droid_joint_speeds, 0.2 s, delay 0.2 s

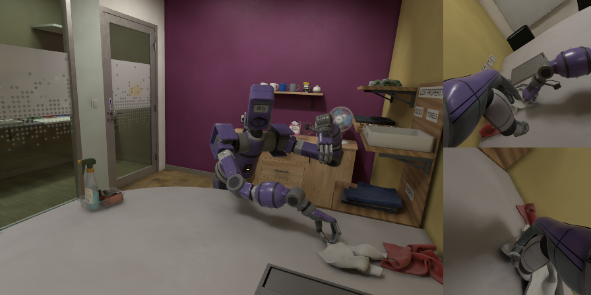R joints 93 8 -47 60 53 -49 -41, 720 40 17, 42 3 -91, 38 90 20, 0, tips 16 42 121, 21 57 125, 4 57 124, -13 56 122. L joints 105 46 -27 122 76 -98 27, 498 151 292, 15 -9 -98, -83 52 -18, 46, tips 15 -16 124, 21 -78 125, 4 -77 126, -13 -78 121. Torso joints 282. Base. Camera 1467 -747 617, -91 36 -22, 36 93 4

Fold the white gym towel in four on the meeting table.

[0.00, 0.00, 0.00, 0.00, 0.00, 0.00, 0.00, 1.00, 0.000, 0.009, -0.001, -0.002, -0.011, -0.005, -0.001, -0.006, -0.003, 0.000, -0.007, 0.000, 0.00, 0.00, 0.00, 0.00, 0.00, 0.00, 0.00, 0.52, 0.000, 0.000, 0.000, 0.000, 0.000, 0.000, 0.000, 0.000, 0.000, 0.000, 0.000, 0.000, 0.000, 0.000, 0.000, 0.00]
